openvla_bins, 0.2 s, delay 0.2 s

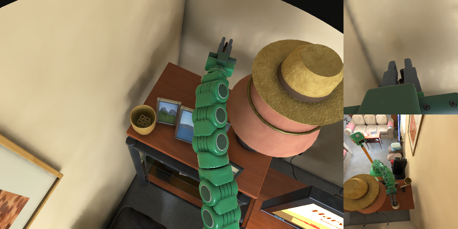R 196 -256 1006, 30 -87 39, 95 29 -8, 16. Camera 1193, 4 -40 -92

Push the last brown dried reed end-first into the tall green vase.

128 125 122 128 128 128 42
